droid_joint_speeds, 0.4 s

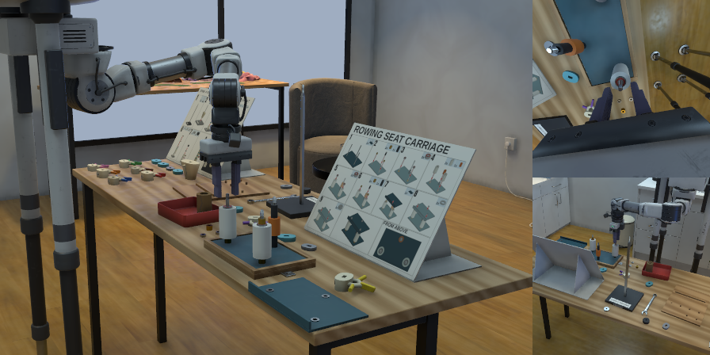R joints -5 102 94 126 83 80 -29, 447 -327 141, 0 0 -100, -100 2 0, 33. Torso joints 593. Base. Camera -299 -1731 539, 51 83 -23, 85 -52 0

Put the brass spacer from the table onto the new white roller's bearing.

[-0.60, 0.05, -0.22, 0.36, -0.12, 0.08, 0.22, 0.71, -0.001, 0.000, 0.000, 0.000]
